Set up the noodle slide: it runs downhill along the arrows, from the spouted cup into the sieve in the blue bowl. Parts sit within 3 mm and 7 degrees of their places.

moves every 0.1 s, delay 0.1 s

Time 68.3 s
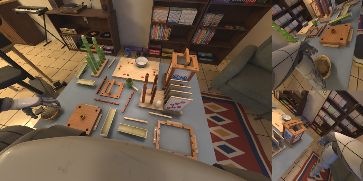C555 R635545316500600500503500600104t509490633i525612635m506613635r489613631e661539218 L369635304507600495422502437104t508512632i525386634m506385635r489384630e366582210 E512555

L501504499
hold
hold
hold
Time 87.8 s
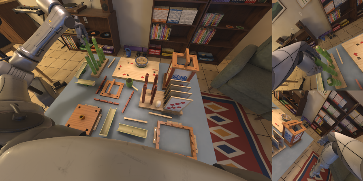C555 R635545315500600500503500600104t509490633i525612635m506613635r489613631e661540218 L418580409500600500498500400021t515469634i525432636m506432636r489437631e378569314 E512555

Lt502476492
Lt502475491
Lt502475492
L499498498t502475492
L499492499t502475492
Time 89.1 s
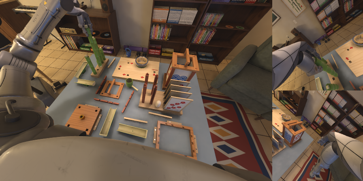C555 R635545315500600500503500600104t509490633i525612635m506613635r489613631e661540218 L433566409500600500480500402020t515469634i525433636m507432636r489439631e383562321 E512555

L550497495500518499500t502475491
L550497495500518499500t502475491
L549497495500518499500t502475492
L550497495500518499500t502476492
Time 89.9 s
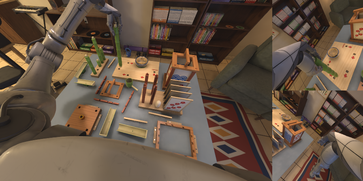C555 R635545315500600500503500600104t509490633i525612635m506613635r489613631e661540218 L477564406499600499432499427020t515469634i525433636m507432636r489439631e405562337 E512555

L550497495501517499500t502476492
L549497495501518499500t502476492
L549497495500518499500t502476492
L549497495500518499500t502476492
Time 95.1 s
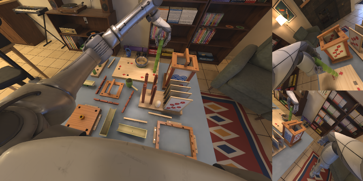C555 R634546315500600500503500600104t509490633i525612635m506613635r489613631e661540218 L546580402500600500400500500023t515471634i526432636m507432636r489439631e461560349 E512555

Li500499500m500499500r500498500
L498496498t499504500i500494500m500494500r500494500
L498491498t499508500i499490499m500490499r500491500
L499483499t498510501i499489500m500489500r500485500
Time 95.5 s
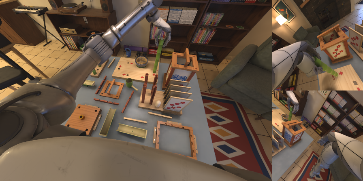C555 R634545315500600500503500600104t509490633i525612635m506613635r489613631e661540218 L546580402500600500400500500027t515472633i526430636m507429636r489436631e461560349 E512555

L499476499t498510500i499489500m500489500r500482500
L493469500500499500500t499506500i500492500r500486500
L483464503500497500500
L470468507500496500500
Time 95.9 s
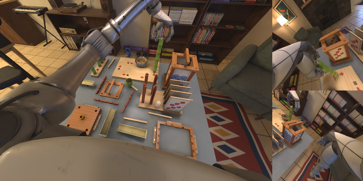C555 R634546315500600500503500600104t509490633i525612635m506613635r489613631e660540218 L545571402500600500400500500051t513484634i525416635m507416636r489416631e461554350 E512555

L458480509500494500500
L451493512500493500500e466500501
L449501513500492500500
L450504512500492500500
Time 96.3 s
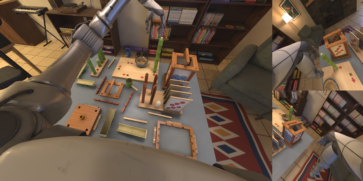C555 R634546315500600500503500600104t509490633i525612635m506613635r489613631e661540218 L529562406500600500400500491054t513484634i525414635m507414636r489414631e450551351 E512555

L450505512500492500500
L450504512500492500500
L450504512500492501500
L450505512500493501500
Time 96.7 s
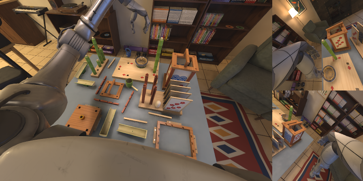C555 R635546315500600500503500600104t509490633i525612635m506613635r489613631e661540217 L507564412501600500402501479054t513484634i525414635m507414636r489414631e434555349 E512555

L450505512500493500500
L449504512500492500500
L449504512500492500500
L450504512500492500500
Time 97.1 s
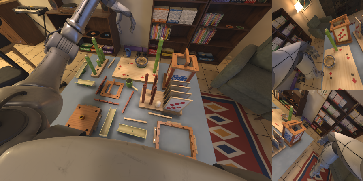C555 R635546315500600500503500600104t509490633i525612635m506613635r489613631e661540217 L486567417500600500405500468054t513484634i525414635m507414636r489414631e422557345 E512555

L450505512500492501500
L450504512500492501500
L450505512500493500500
L450505512500493500500
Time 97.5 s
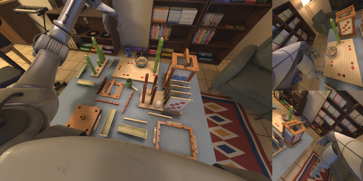C555 R635546315500600500503500600104t509490633i525612635m506613635r489613631e661540217 L464569423500600500410500456054t513484634i525414635m507414636r489414631e412557342 E512555

L450504512500492500500
L450504512500492501500
L450505512500492501500
L453506511500492500500
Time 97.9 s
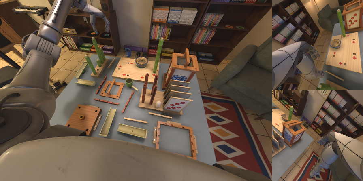C555 R635546315500600500503500600104t509490633i525612635m506613635r489613631e661540218 L442571429500600500416500446054t513484634i525414635m507414636r489414631e406555339 E512555

L456508510501493500500
L466510508501495501500
L482514503500497501500
L495513500
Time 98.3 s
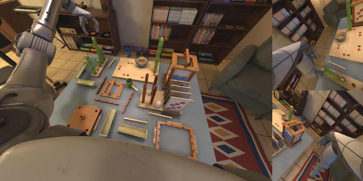C555 R635546315500600500503500600104t509490633i525612635m506613635r489613631e661540218 L424575433501600500421501438054t513484634i525414635m507414636r489414631e404553338 E512555

L500507499
hold
hold
hold
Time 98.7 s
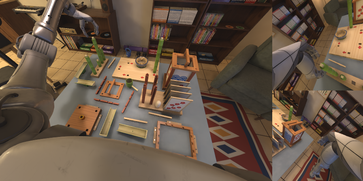C555 R635546315500600500503500600104t509490633i525612635m506613635r489613631e661540217 L423579434500600499422500437054t513484634i525414635m507414636r489414631e404554338 E512555

hold
hold
L501500498
hold
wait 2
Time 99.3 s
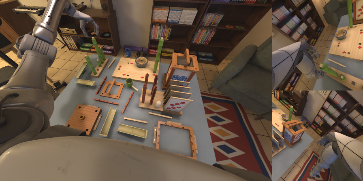C555 R635546315500600500503500600104t509490633i525612635m506613635r489613631e661540217 L423579434500600500422500437054t513484634i525414635m507414636r489414631e403555338 E512555

L499510499501500500500t501495500i500503500m500504500r500504500e497503498
L499522499t501494500i500505500m500505500r500505500e495510495
L498529499m500505500r500505500e499516497
L499529499t501496500i500504500m500505500r500505500
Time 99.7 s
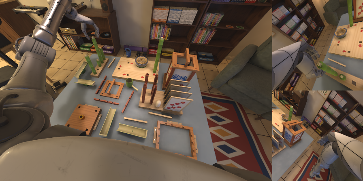C555 R635545315500600500503500600104t509490633i525612635m506613635r489613631e661540218 L423584434500600500422500437046t514480634i525418635m507418635r489418631e402556336 E512555

L500523498t501497500i500504500m500505500r500505500
L500514498t500497500i500504500m500505500r500505500
L500506498t500497500i500504500m500505500r500505500
Lt500497500i500504500m500505500r500505500
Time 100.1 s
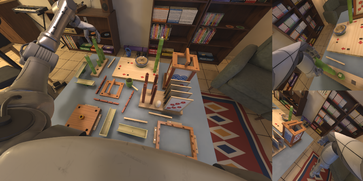C555 R635545315500600500503500600104t509490633i525612635m506613635r489613631e661539218 L423593434500600500422500437037t514476634i525423635m507424635r489424631e401562335 E512555

Lt501497500i500504500m500505500r500505500
Lt501497500i500504500m500506500r500505500
Lt501496500i500504500m500506499r500505500
Li500504500m500506499r500505500
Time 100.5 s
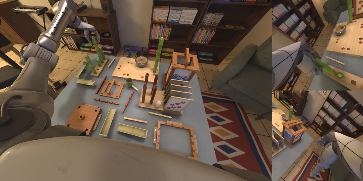C555 R635545315500600500503500600104t509490633i525612635m506613635r489613631e661539218 L423593434500600500422500437027t515473634i525428635m507431636r489430631e401562335 E512555

Lt500501500i500504500m500501500r500505500
Li500504500r500505500
Li500504500r500505500
Li500504500r500505500
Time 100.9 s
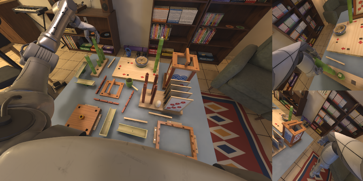C555 R635545315500600500503500600104t509490633i525612635m506613635r489613631e661539218 L423593434500600500422500437025t515474634i525432635m507433636r489437631e401562335 E512555

Lt500498500i499500500m500501500r500501500
Lt501488498i499504499m499504499
Lt502480495i499508497m499506498
Lt501484496i499508497m500505498
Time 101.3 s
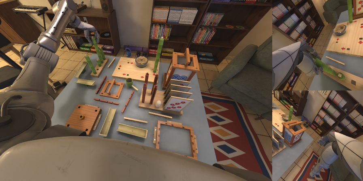C555 R635545315500600500503500600104t509490633i525612635m506613635r489613631e661539218 L423593434500600500422500437023t515472634i525433635m506434636r489439631e401562335 E512555

Lt501483496i499510497m500506498
Lt501484496
L500498499t501481495i499512496m500508497r500501500
L499491499t501481495
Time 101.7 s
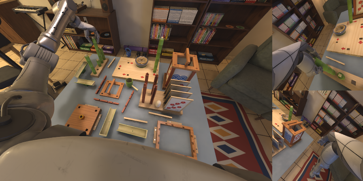C555 R635545315500600500503500600104t509490633i525612635m506613635r489613631e661539218 L423593434500600500422500437021t515471634i525433635m506434636r489438632e401562335 E512555

L500483499t501480495i498513496
L500475498t501480494
L503471496t501478494m499508497
L517474490t502476492i498515494m499509496
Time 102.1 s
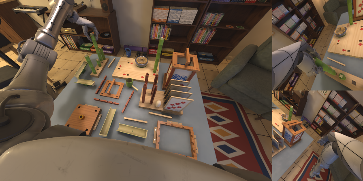C555 R635545315500600500503500600104t509490633i525612635m506613635r489613631e661539217 L423585433500600500422500437021t515471634i525434636m507434636r489439632e401559336 E512555

L533481482t502475492
L543490477t502475492
L547496476t502475492
L549500475t502475492
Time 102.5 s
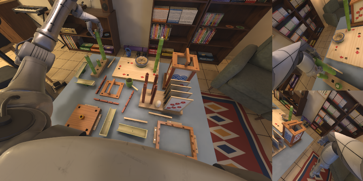C555 R635545315500600500503500600104t509490633i525612635m506613635r489613631e661539218 L438579426499600501422500437020t515470634i526434635m506434635r489439631e399560334 E512555

L549500475t502475492
L549500475t501475492
L549500475t501475492
L549499475t501475492
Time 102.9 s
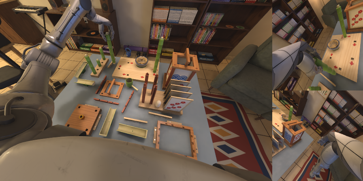C555 R635545315500600500503500600104t509490633i525612635m506613635r489613631e661539218 L459579416500600501422500437020t515470634i526434635m506434635r489439631e399566333 E512555

L548499475t501475492
L548499475t501475492
L548499475t501475492i497515495
L548499475t501475492
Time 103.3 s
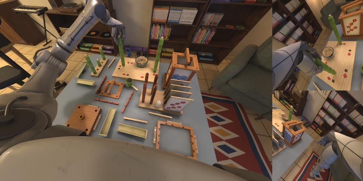C555 R635545315500600500503500600104t509490633i525612635m506613635r489613631e661539218 L481579406500600501422500437020t515470634i526434635m506434635r489439632e405570336 E512555

L547499476t501475492
L547499476t501475492
L547499475t501475492
L547499475t501475492
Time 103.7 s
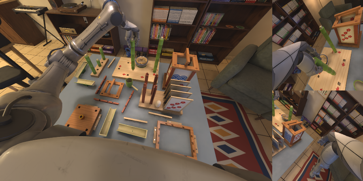C555 R635545315500600500503500600104t509490633i525612635m506613635r489613631e661539218 L500579397500600500422500437020t515470634i526434635m506434635r489439631e415572340 E512555

L547500476t501475492
L543504478t501475492
L537509480t501475492
L522515487t501475492
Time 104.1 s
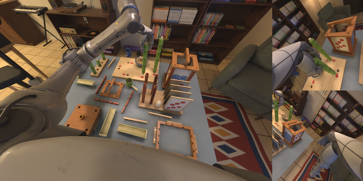C555 R635545315500600500503500600104t509490633i525612635m506613635r489613631e661539218 L522581386500600500422500437020t515470634i526434635m506434635r489439632e429574344 E512555

L507517495t501475492
L499512499t501475492
Lt501475492
Lt501475492
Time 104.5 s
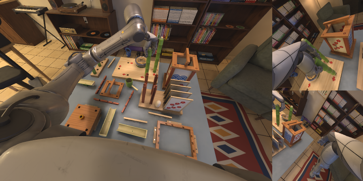C555 R634545315500600500503500600104t509490633i525612635m506613635r489613631e661539218 L526587384500600500422500437020t515470634i526434635m506434635r489439632e433578343 E512555

Lt501475492
Lt501475492
L499501499500499500500t501475492
L499503499500498500500t501475492
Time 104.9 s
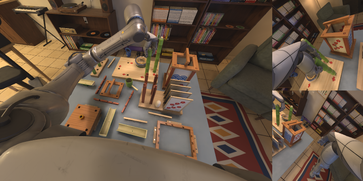C555 R635545315500600500503500600104t509490633i525612635m506613635r489613631e661539218 L526587384500600500422500437020t515470634i526434635m506434635r489439632e433578343 E512555

L499504499t501475492
L499504499t501475492i497516494
L499504499t500475492
L499504499t500475492
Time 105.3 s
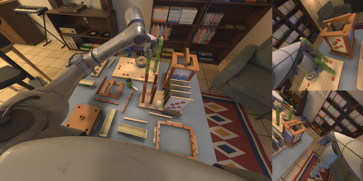C555 R635545315500600500503500600104t509490633i525612635m506613635r489613631e661539218 L527589384500600500423500436020t515470634i526434635m506434635r489439632e433579343 E512555

L498504499t500475492m500508497
L498504499t500475492
L499504499t500475492
L499504499t500475492
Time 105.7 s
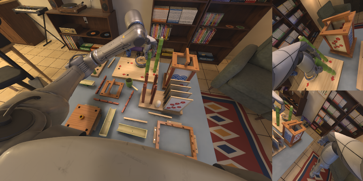C555 R635545315500600500503500600104t509490633i525612635m506613635r489613631e661539218 L527591384500600500423500436020t515470634i525434635m507434636r489439632e432581342 E512555

L499503499t500475492
L499503499t500475492
L499502499t500475492
Lt500475492
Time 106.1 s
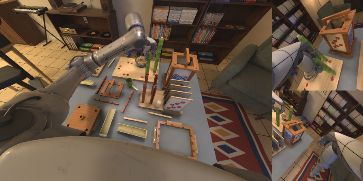C555 R635545315500600500503500600104t509490633i525612635m506613635r489613631e661539218 L527593384500600500423500436020t515470634i525434635m507434636r489439632e432582342 E512555

Lt500475492
Lt500475492
Lt500481495i498512496m500506498
Lt500494499i499504499m500502500
L498500499t500501500i500499500m500499500
Lr500499500
Li500499500m500499500r500498500
L499500500t500500499i500499500m500499500
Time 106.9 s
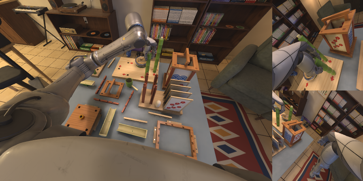C555 R635545315500600500503500600104t509490633i525612635m506613635r489613631e661539218 L527593384500600500423500436024t515473634i525432636m507433636r489439632e432582342 E512555

L499498500t500502500i500497500m500497500r500496500
L499493499t499506500i500491500m500491500r500492500
L499487499t499508500i500489499m500489499r500487500
L499478499t499509500i500489500m500488500r500484500
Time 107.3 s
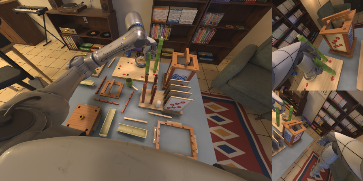C555 R635545315500600500503500600104t509490633i525612635m506613635r489613631e661539218 L527592384500600500423500436030t514475634i525428636m507429636r489434631e432581342 E512555

L496470499t499508500i499490500m500490500r500489500
L484467500500498500500t499505500r500489500
L470469503500496500500t500501500
L457480505500495500500i500499500
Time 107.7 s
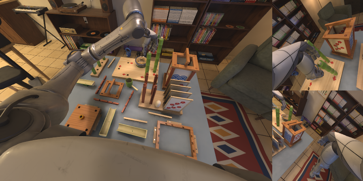C555 R635545315500600500503500600104t509490633i525612635m506613635r489613631e661539218 L525583384500600500423500436051t513484634i525416636m507416636r489420632e431575344 E512555

L449493505500495500500
L446501506500495500500
L446504506500495500500
L447505505499494500500
